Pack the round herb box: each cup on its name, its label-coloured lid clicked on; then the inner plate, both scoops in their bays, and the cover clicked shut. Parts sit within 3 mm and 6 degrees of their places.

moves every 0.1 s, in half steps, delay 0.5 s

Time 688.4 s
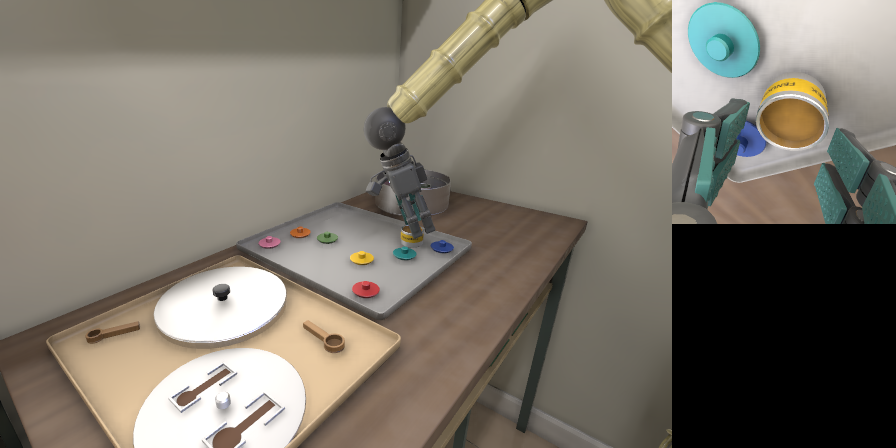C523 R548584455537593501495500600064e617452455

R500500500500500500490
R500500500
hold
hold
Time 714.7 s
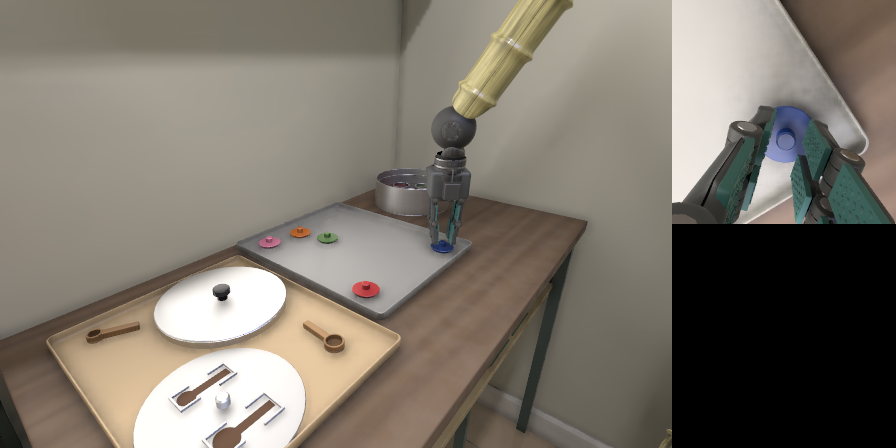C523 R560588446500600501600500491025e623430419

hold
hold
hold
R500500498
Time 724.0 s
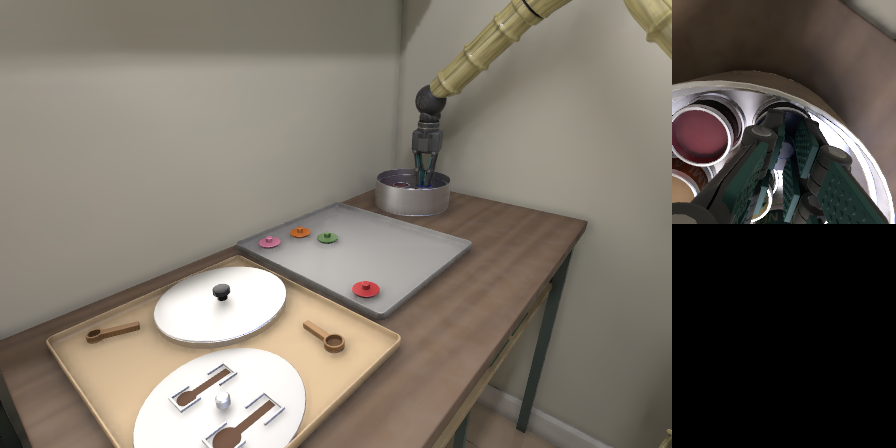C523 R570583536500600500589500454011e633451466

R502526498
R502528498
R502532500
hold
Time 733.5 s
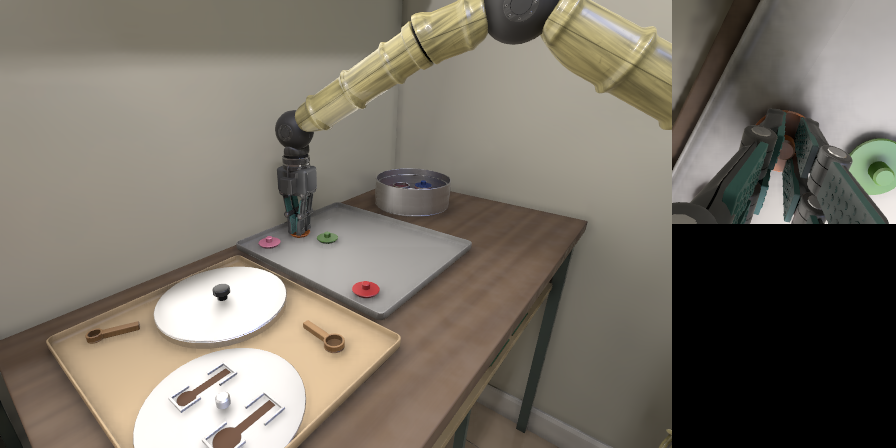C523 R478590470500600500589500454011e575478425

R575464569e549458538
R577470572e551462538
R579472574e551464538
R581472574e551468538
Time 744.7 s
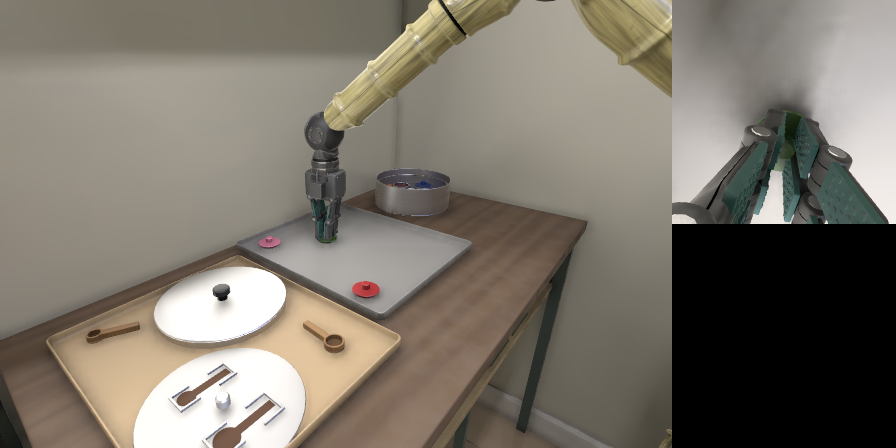C523 R495590461500600500589500454011e584463420

R569460571
R571464571500500498500e553468540
R569468571e551472540
R569468571e551474538
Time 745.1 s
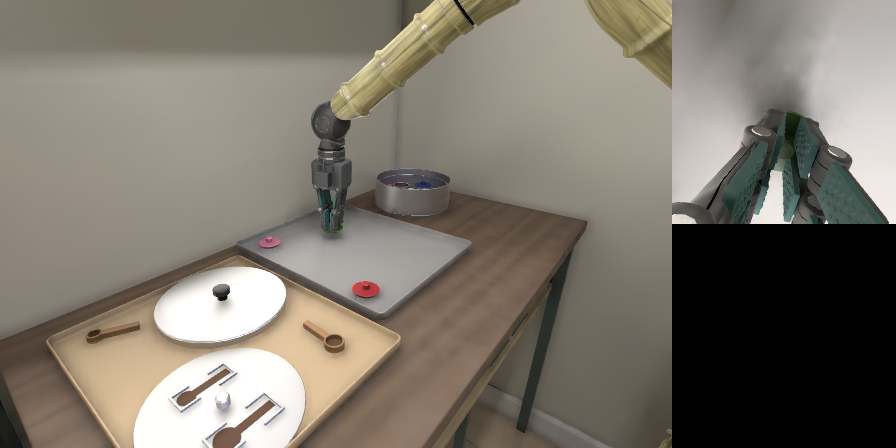C523 R500584466499600500589501454011e588458422

R569468571e552476536
R571468571e552480536
R571470573e552482534
R569474571e550484534
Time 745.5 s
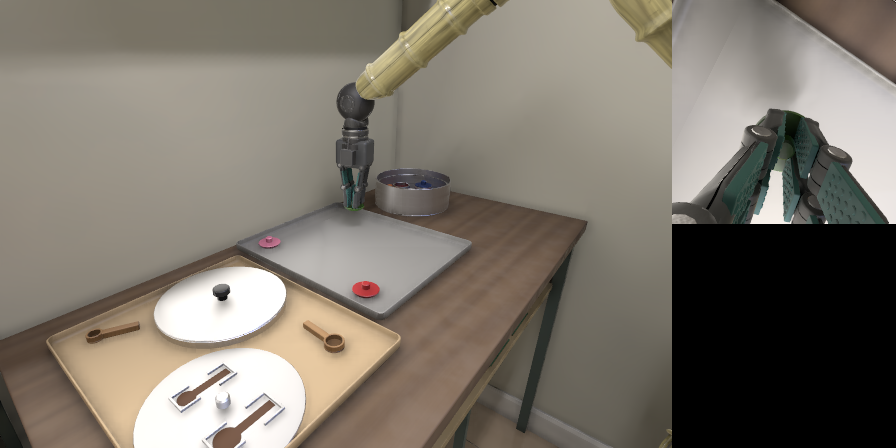C523 R515576481499600500589501454011e600451430

R569476573e550486536
R571480573
R569488571
R565500567
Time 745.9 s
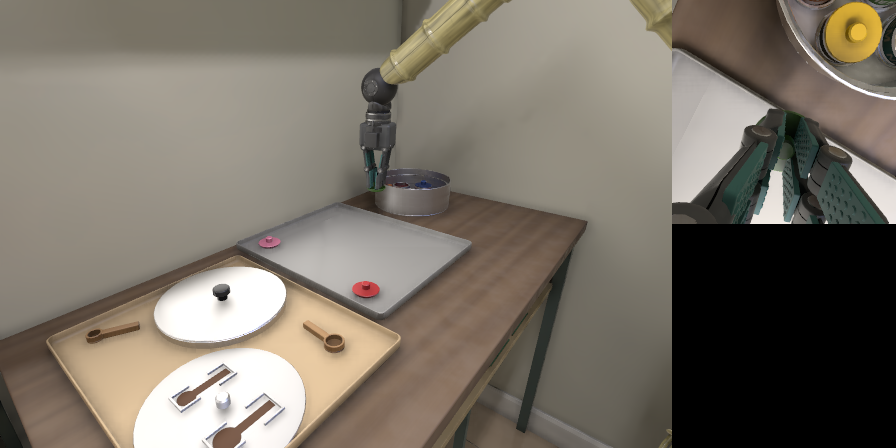C523 R530569497500600500589500454011e612445438

R550514552
R536526537
R519528519
R508522507
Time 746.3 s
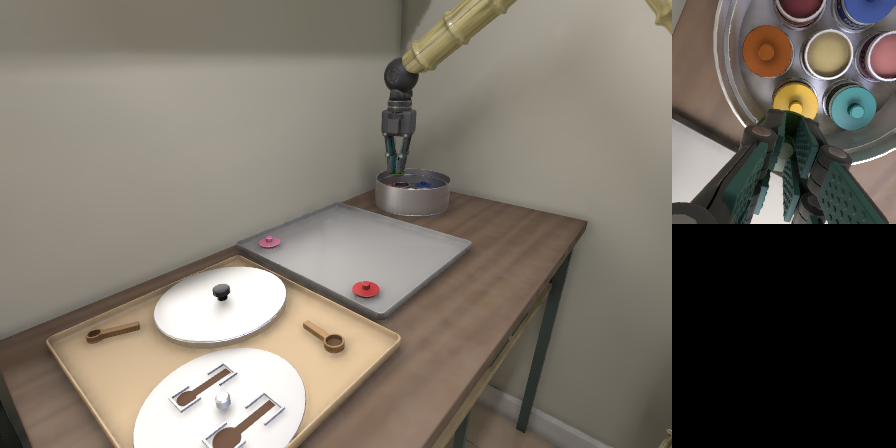C523 R546564512500600500589500454011e623442446

R502510500
hold
hold
R500510498
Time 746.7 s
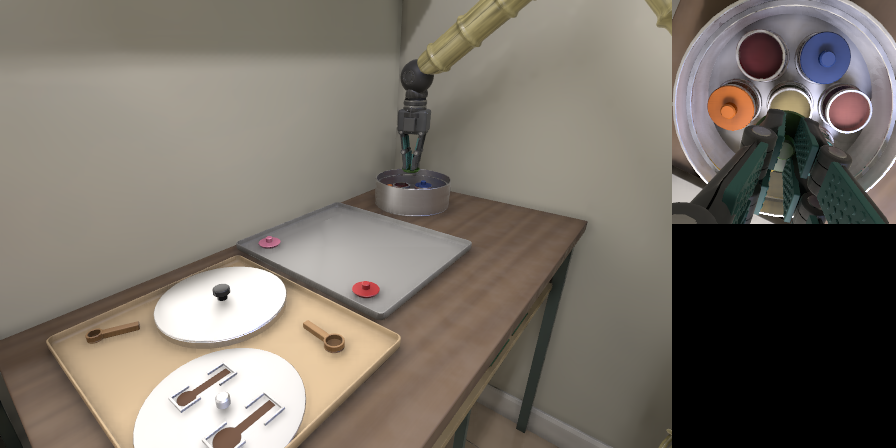C523 R557567524500600499589500454011e629443453

R498524498
R498540496e493516514
R500550496
R502544498
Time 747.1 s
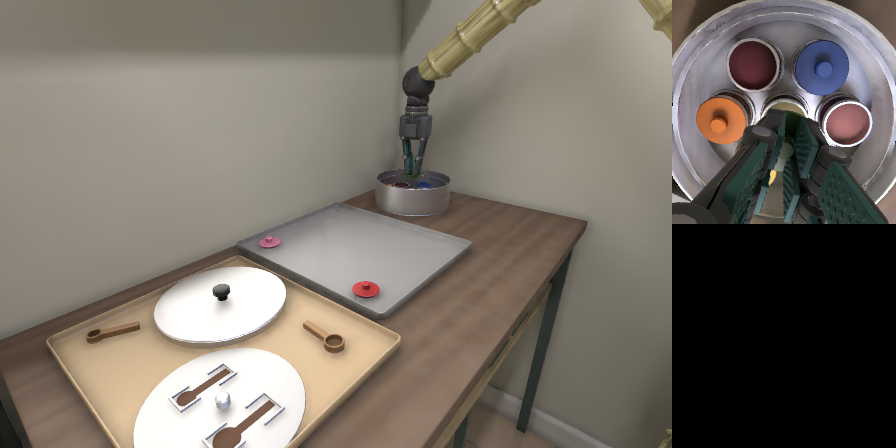C523 R559570525500600500589500454011e628445454

R500534498
R500526498
R500522500
R498524500
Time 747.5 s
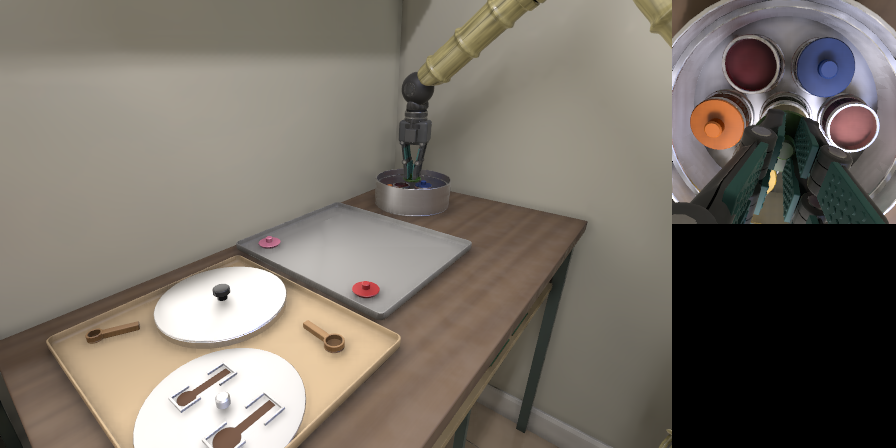C523 R558575525500600500589499454011e627447456

R498530500
R498532500
R500530500
R500520502
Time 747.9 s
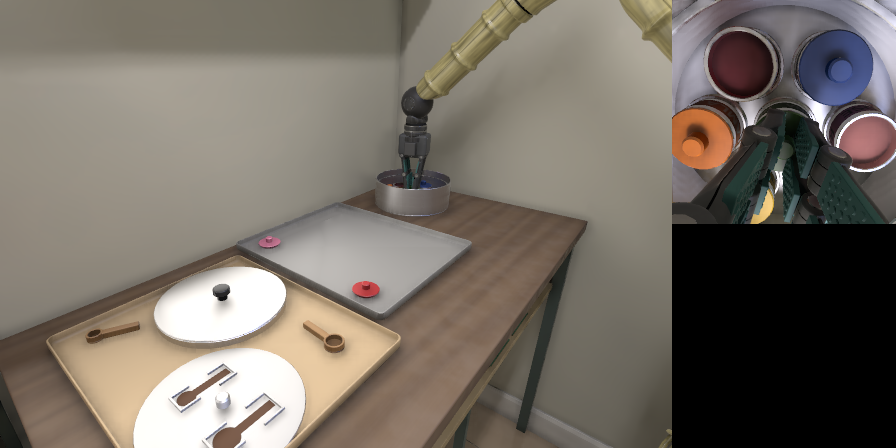C523 R559583524500600500589499454011e624450458

R500510500
R500508500
hold
R498508500500500500500
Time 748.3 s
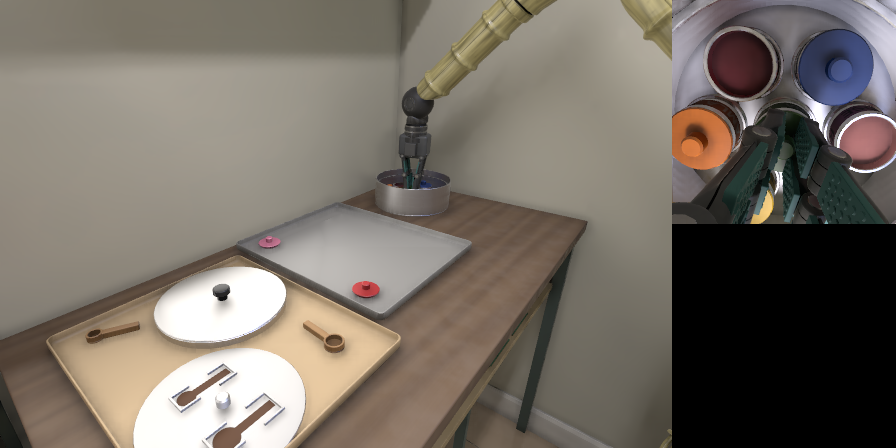C523 R559583524500600500589500454011e624450458

hold
R500500500
hold
hold
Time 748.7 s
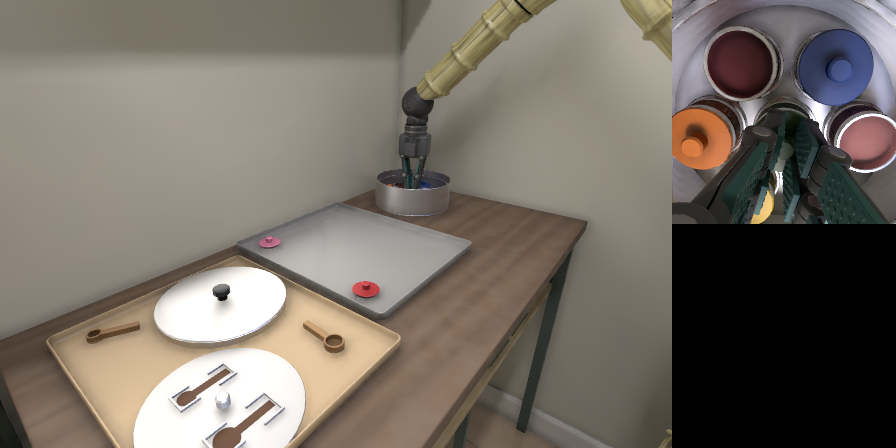C523 R559583524500600500589500454011e624450458

hold
hold
hold
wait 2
R500500500500500500510
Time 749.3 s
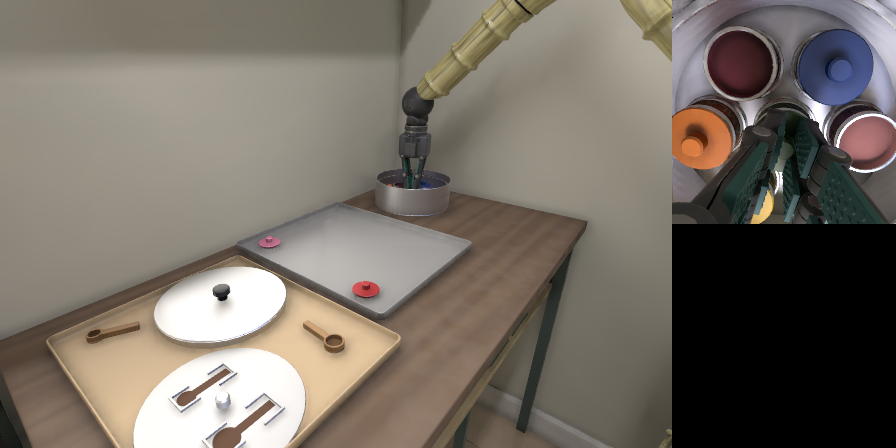C523 R559583524500600500589500454011e624450458

R500500500500500500508
hold
R500498498
hold
R498494498
R496488500
R486470493
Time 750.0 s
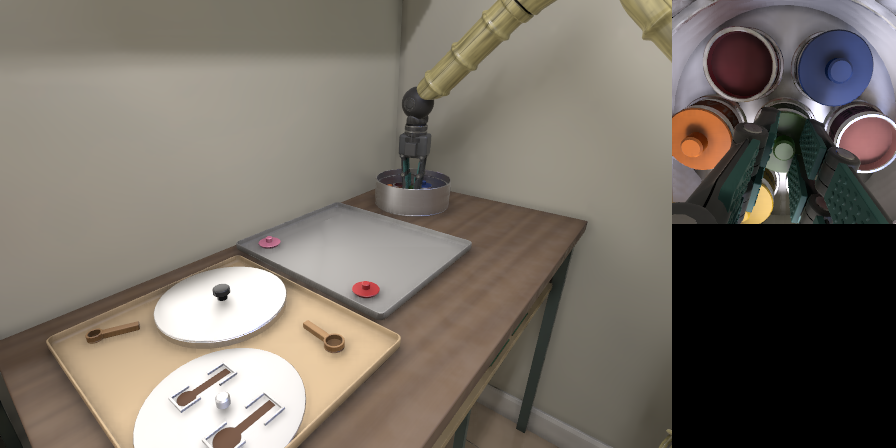C523 R559583524500600500589500454021e624450458

R475448482
R454442465
R432450447
R418470440
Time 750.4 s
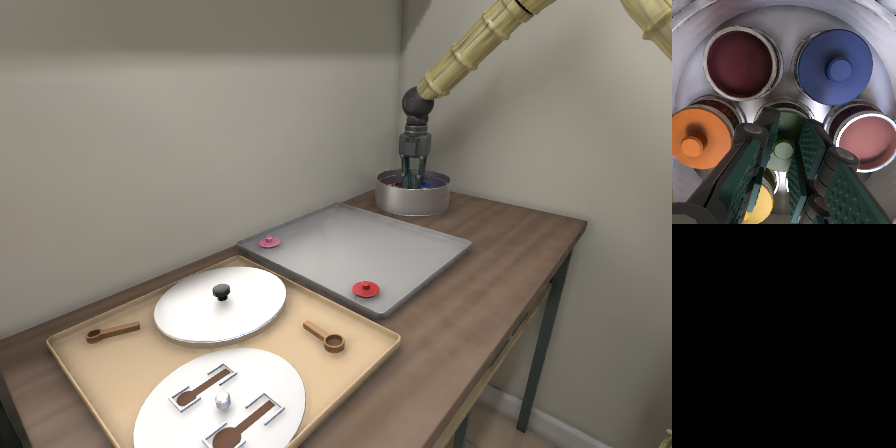C523 R559583524500600500589500454019e624449458

R412484438500500500506
R410496436e450516466
R410502436e450520468
R410510434e444524468
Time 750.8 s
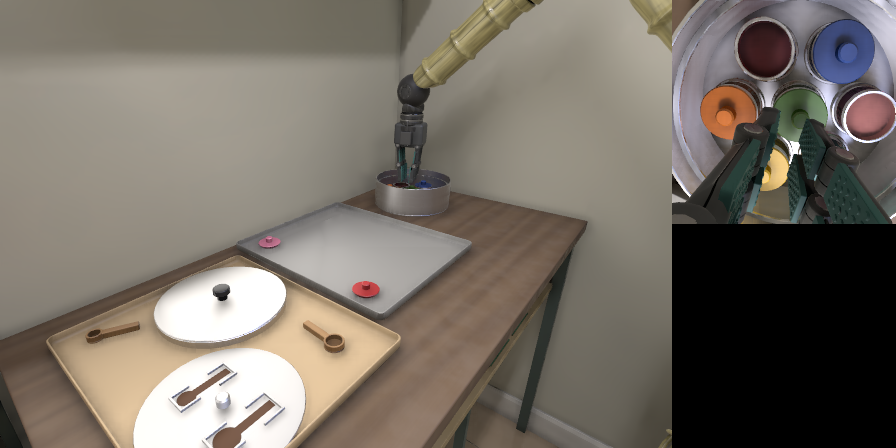C523 R553573521500600500589500454019e623446453

R410512434
R412516436
R414516438
R414518438
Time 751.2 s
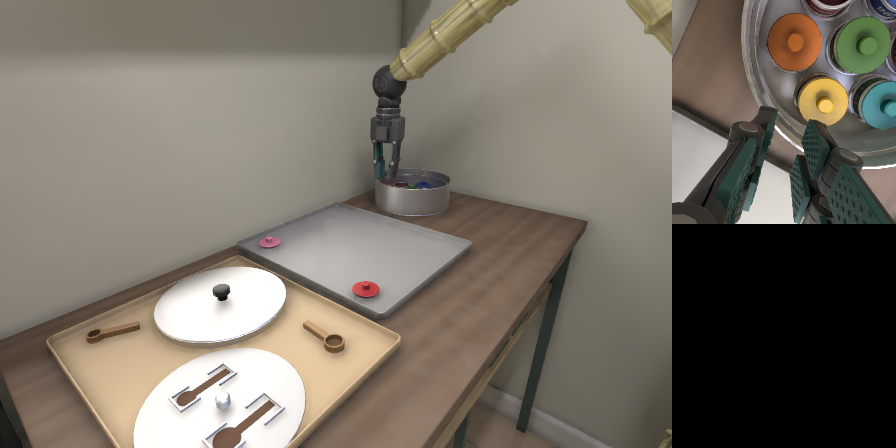C523 R534569508500600500589500454025e613447443

R412518436
R410518436
R412518436
R412520438
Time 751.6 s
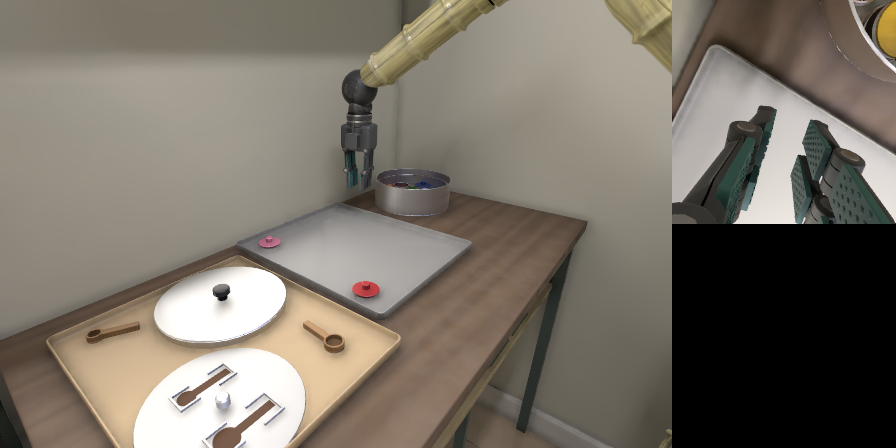C523 R514571494500600501589500454025e600453436

R414520438
R414522438498500500500e451562479
R418524440e455564483
R429524449
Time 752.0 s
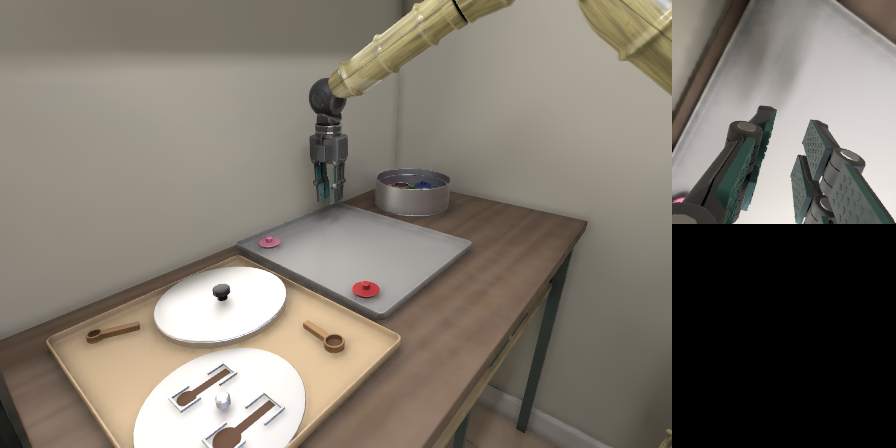C523 R495575481500600501589500454025e588462428

R441522458
R458518469
R475516482
R489510491
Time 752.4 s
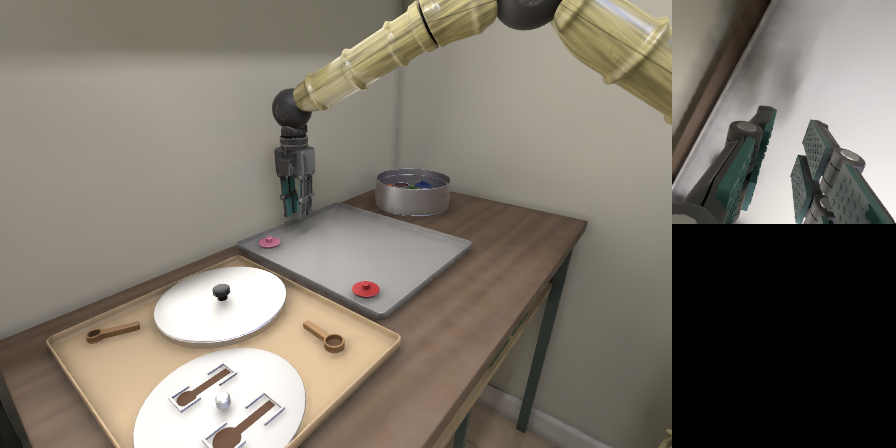C523 R475579467501600500589499454025e576475422

hold
hold
hold
hold
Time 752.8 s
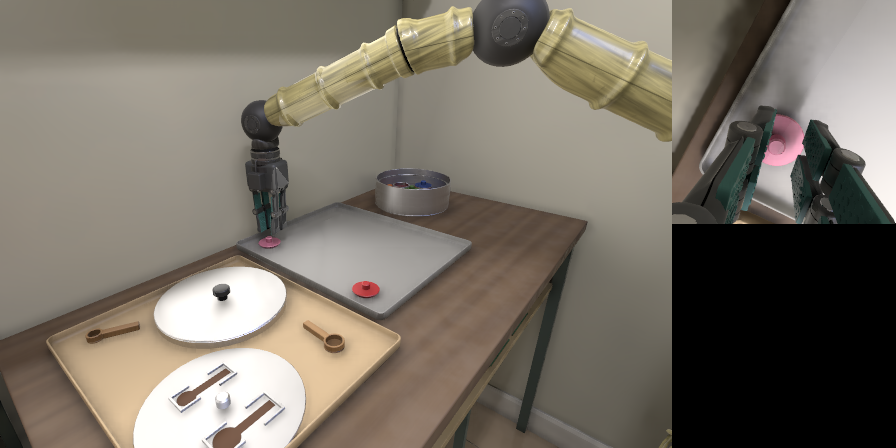C523 R462584458501600500589499454025e568487418

R500508498
R498518496
R498522496
R500518498
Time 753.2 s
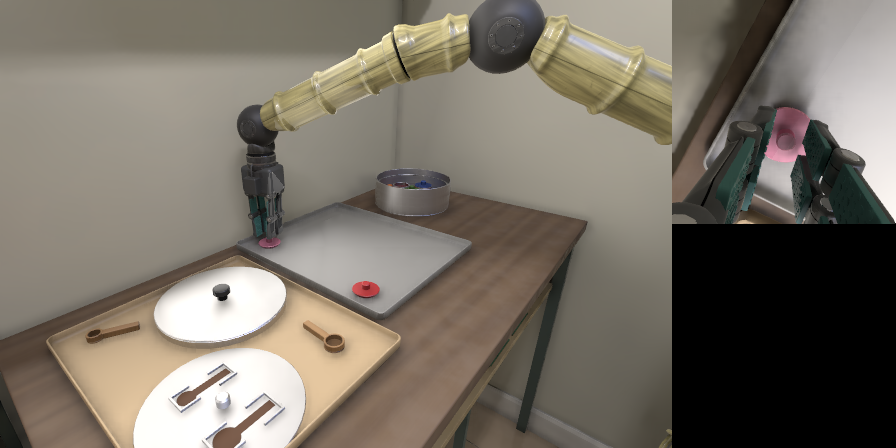C523 R461586457500600500589500454025e567489418

R502508500
hold
R500500500500500500475
hold
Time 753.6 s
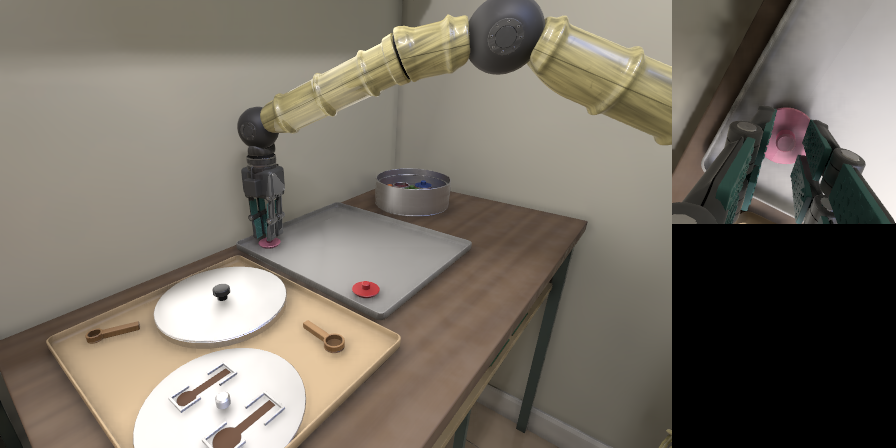C523 R461587456500600500589500454025e567489418

hold
hold
hold
hold
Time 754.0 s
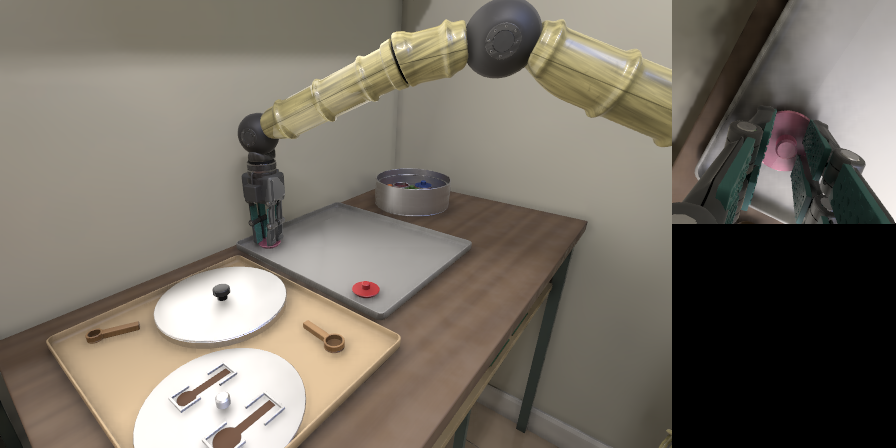C523 R461590456500600500589500454025e566490418

R504490502
R512478505
R529464516
R548458527
R569460541
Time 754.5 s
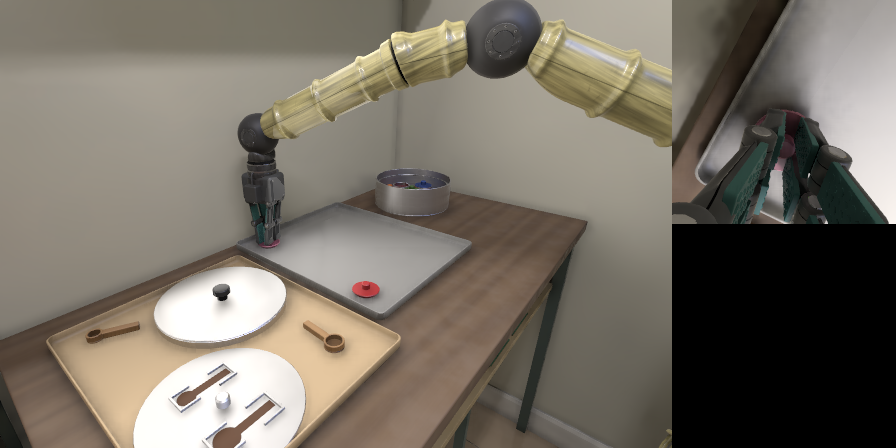C523 R460590456500600500589500454011e566491418

R583464548500500500500
R589468552
R591472552
R592476555
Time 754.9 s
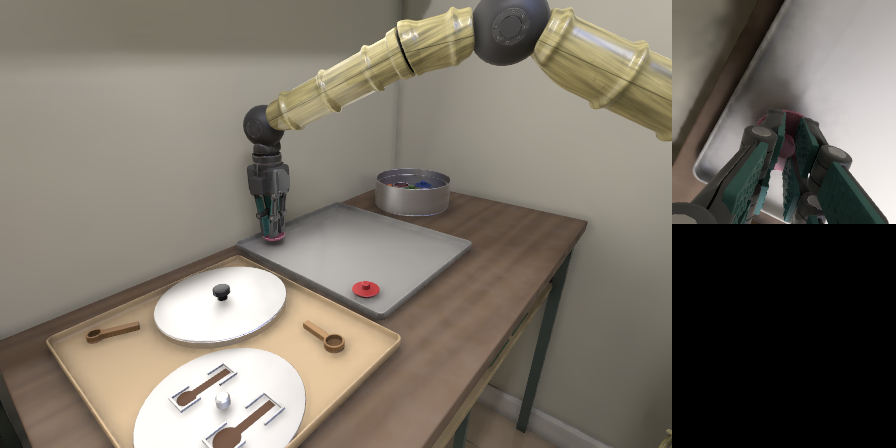C523 R465585459500600500589500454011e569486418

R593478553
R591480552e556452530
R590482554e558456532
R590484556e558458530
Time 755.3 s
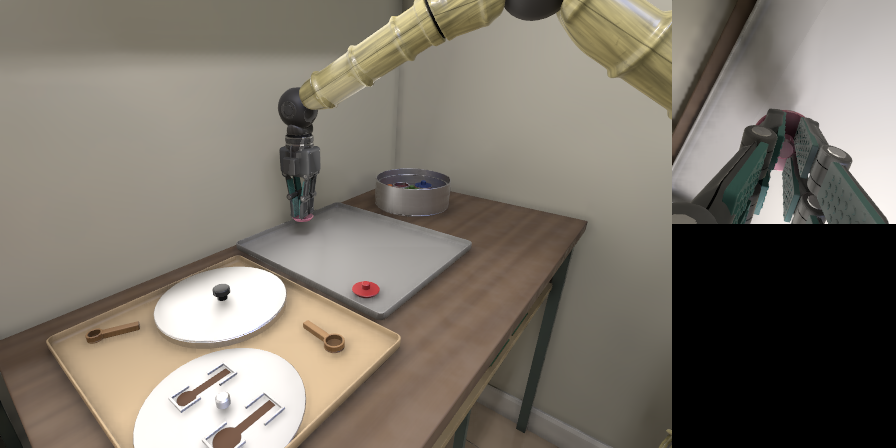C523 R483578469499600500589501454011e579469422

R590484554e556462528
R593484553e558464528
R593484553e558466526
R592484555e560468526
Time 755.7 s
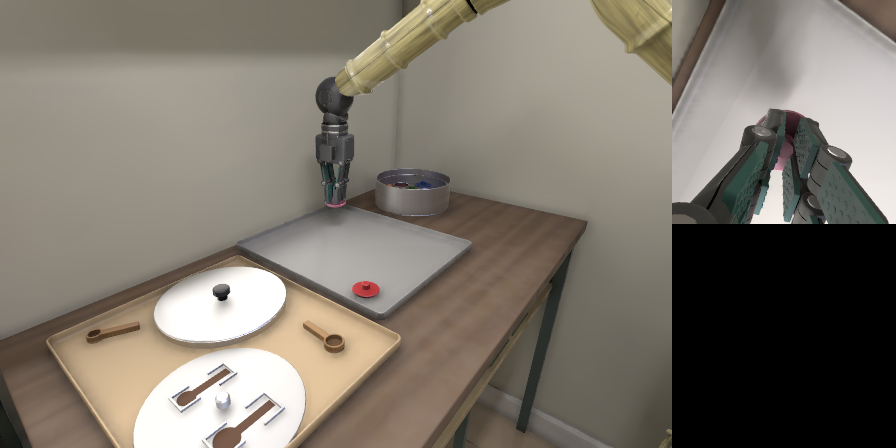C523 R503573480499600500589501454011e592457428

R592484555e560472528
R592486555502500498500e560474528
R591488552
R592490555
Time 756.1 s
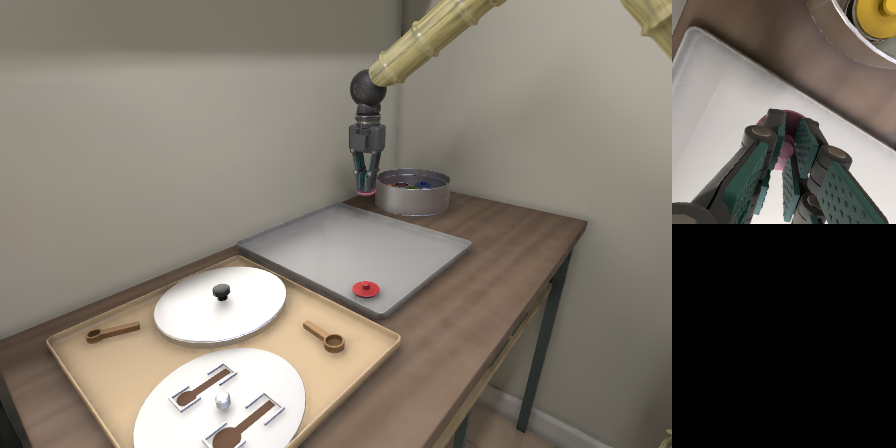C523 R523570492499600500589500454011e605448434

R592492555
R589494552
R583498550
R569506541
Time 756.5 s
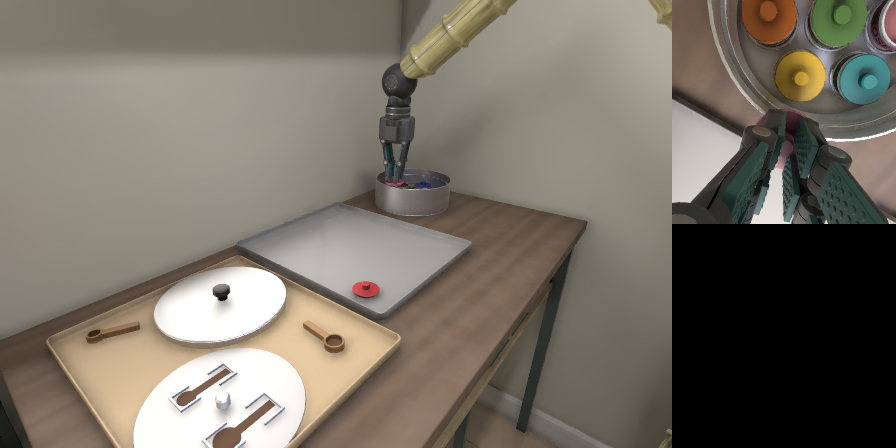C523 R544568504500600500589500454011e619442441

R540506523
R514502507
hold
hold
